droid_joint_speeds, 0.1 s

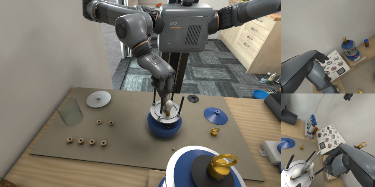R joints 88 82 -75 115 104 -44 2, 594 -136 258, 8 10 -99, 64 76 13, 0, tips 16 38 123, 24 53 124, 6 51 124, -14 43 56. L joints 109 56 -57 66 -100 97 -148, 610 119 500, -1 0 -100, -100 0 1, 96, tips 17 13 122, 29 -106 123, 6 -107 125, -18 -107 121. Torso joints 651. Base. Camera 952 -176 562, -75 -7 -66, -8 100 -2

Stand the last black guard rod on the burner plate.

[0.00, 0.00, 0.00, 0.00, 0.00, 0.00, -0.01, 1.00, 0.000, 0.000, 0.000, 0.000, 0.000, 0.000, 0.000, 0.000, 0.000, 0.000, 0.000, 0.000, 0.00, 0.00, 0.00, 0.00, 0.00, 0.00, 0.00, 0.00, 0.000, 0.000, 0.000, 0.000, 0.000, 0.000, 0.000, 0.000, 0.000, 0.000, 0.000, 0.000, 0.000, 0.000, 0.000, 0.00]
